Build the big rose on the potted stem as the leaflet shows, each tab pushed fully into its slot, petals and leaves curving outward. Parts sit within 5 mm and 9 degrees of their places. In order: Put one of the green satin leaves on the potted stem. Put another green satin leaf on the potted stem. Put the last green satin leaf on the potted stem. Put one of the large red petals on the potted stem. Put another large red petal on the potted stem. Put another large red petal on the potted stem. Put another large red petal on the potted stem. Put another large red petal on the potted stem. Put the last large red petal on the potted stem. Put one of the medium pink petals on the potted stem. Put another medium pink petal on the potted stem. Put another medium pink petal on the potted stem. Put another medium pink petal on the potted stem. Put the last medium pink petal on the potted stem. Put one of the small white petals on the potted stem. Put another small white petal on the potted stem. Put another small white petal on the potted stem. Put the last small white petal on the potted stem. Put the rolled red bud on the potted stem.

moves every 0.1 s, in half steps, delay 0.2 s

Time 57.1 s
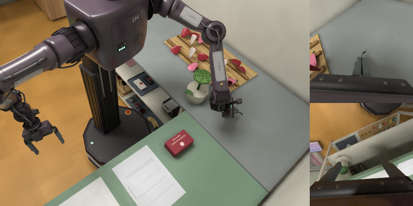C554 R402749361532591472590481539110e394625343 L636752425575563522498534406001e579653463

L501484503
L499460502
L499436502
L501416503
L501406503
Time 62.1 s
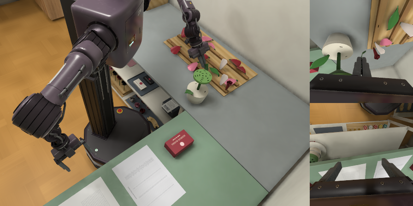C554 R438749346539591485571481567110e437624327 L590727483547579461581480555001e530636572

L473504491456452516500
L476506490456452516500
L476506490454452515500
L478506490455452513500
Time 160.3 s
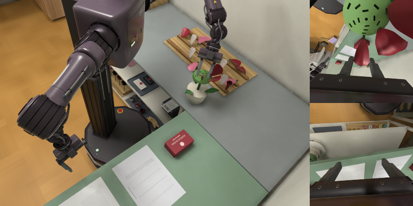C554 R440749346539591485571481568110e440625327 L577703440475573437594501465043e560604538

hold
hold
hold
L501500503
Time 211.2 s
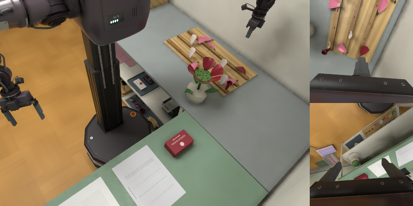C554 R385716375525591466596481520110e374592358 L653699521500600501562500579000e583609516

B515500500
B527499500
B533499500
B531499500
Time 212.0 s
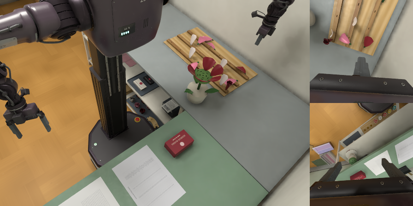C554 R395717360525591467596481520110e383592346 L663700506500600501562499579000e592609503

hold
hold
hold
hold
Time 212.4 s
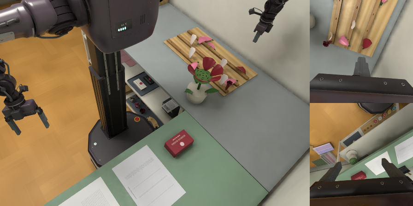C554 R393716364526590466596480520110e383593347 L661699511500600500562500579000e591609504

hold
hold
hold
R497502501 L496500500
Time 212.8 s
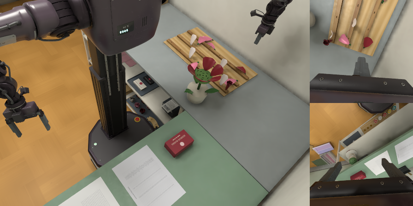C554 R394716363525591466596481520110e383592346 L662699509500600501562500579000e591609503

R499510497e501508498 L498508496e501510498
R500520496e501520498 L499518497e501522498
R498530499e500530500 L498528499e500532500
R497538501e499538502 L497538501e500538500
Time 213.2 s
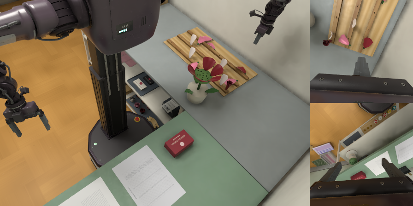C554 R394718363525591466596481520110e383593346 L662701509500600501562499579000e591610503

R496548502e496546502 L496546502e501544498
R497550501e496546502 L497546501e502546497
R497544501e499542502 L497542501e501544498
R498542499e500542500 L497540501e500544500
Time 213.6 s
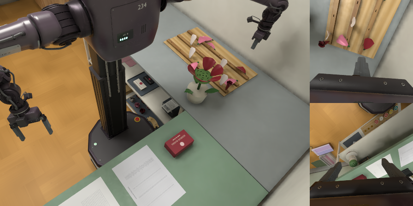C554 R394728363525591466596481520110e383602347 L662711509500600500562500579000e592618503

R497542501e500542500 L497540501e500542500
R497538501e501538498 L497536501e500538500
R499538502e500538500 L497534501e500538500
R497534501e500534500 L497532501e500536500
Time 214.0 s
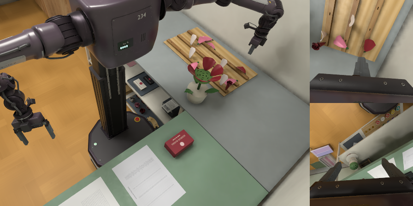C554 R394737363525591466596481520110e382611347 L662720509500600501562500579000e592628503

R498536499e500536500 L497534501e500536500
R498538499e501538498 L497534501e500538500
R497536501e500536500 L498534499e500536500
R497536501e500536500 L497534501e500536500
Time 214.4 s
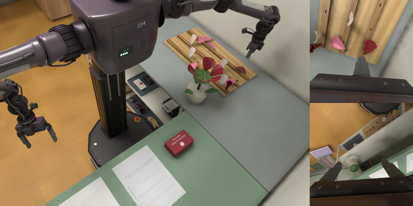C554 R394745363525591466596481520110e382619347 L662728509500600501562499579000e592636503

R499538502e500538500 L497534501e500538500
R497536501e500536500 L497534501e500536500
R498538499e500538500 L497538501e500538500
R497538501e501538498 L497536501e500540500
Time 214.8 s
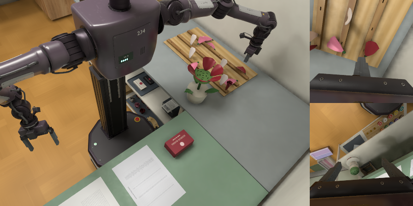C554 R394754363525591466596481520110e382628347 L662737509500600501562500579000e592645503

R497536501e501536498 L497532501e500536500
R500536500e500536500 L497532501e500534500
R497532501e501532498 L498530499e500534500
R497524501e505526496 L497522501e498528503
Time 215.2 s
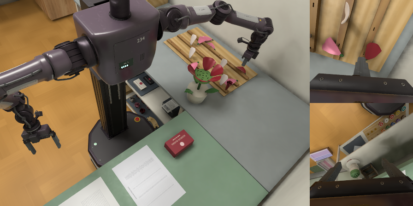C554 R394762363525591466596481520110e383636347 L662745509500600501562499579000e592653503

R497512501e505516496 L497510501e500516504
Le501506503
hold
hold
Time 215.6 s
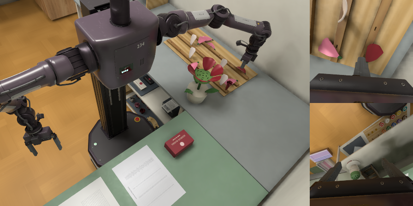C554 R394766363525591466596481520110e383642346 L662749509500600501562499579000e591659504

hold
L497500501
L499502502
hold
hold
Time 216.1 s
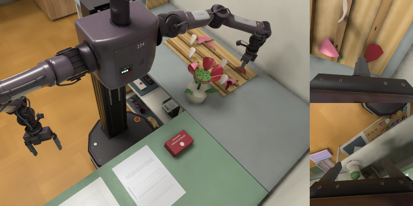C554 R394766363525591466596481520110e384642346 L662749509500600501562499579000e591659504

hold
L497520498497500501500
L497540498
L498542499
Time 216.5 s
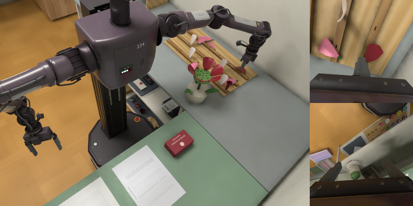C554 R394766363525591466596481520110e384642346 L662750509500600500562500579000e592659503

L499532502
L499526506
L502518508
L503510506
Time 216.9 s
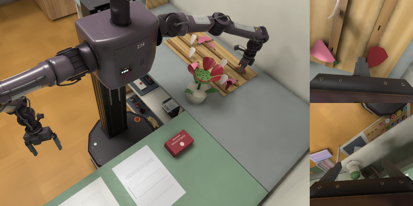C554 R394766363525591466596481520110e384642346 L662759509500600499562501579000e593665498

L507500508
Re499500502 L509496512e510498476
L508494514500500500500e507492476
L506498513
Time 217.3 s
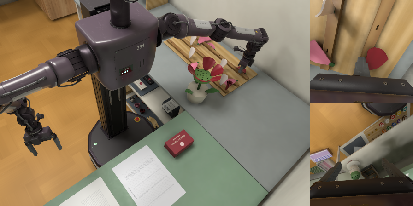C554 R394767363525591466596481520110e384643345 L663761511500600499562500579000e596669491

L509498517
L509488517e502494501
L499478509e499474522
L495464501e498458536
